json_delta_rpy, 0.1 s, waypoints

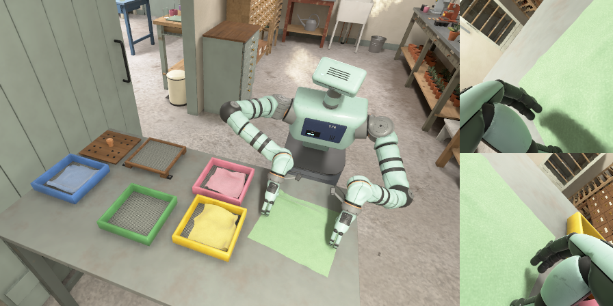R 585 -144 24, 1 0 -100, 98 -18 1, 48, tips 13 9 105, 18 70 106, 3 69 105. L 632 108 23, 1 0 -100, -98 18 -1, 48, tips 13 -9 104, 18 -70 105, 3 -69 105. Base. Camera 1296 -103 858, -74 -23 -63, -33 94 4

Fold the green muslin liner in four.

{"right": {"position": {"x": -0.1, "y": -0.5, "z": -2.5}, "rotation": {"roll": 0.0, "pitch": -0.1, "yaw": 0.1}, "grip": 0.60, "thumb": {"thumb_x": 0.1, "thumb_y": -0.2, "thumb_z": 0.0}, "index": {"index_x": 0.0, "index_y": 0.2, "index_z": 0.0}, "middle": {"middle_x": 0.0, "middle_y": 0.1, "middle_z": 0.0}}, "left": {"position": {"x": 0.2, "y": 0.1, "z": -2.7}, "rotation": {"roll": 0.2, "pitch": -0.1, "yaw": 0.3}, "thumb": {"thumb_x": 0.1, "thumb_y": 0.2, "thumb_z": 0.0}, "index": {"index_x": 0.0, "index_y": -0.4, "index_z": 0.0}, "middle": {"middle_x": 0.0, "middle_y": -0.1, "middle_z": 0.0}}, "base": {"forward": -0.2, "left": 0.2, "turn_left": 0.0}}
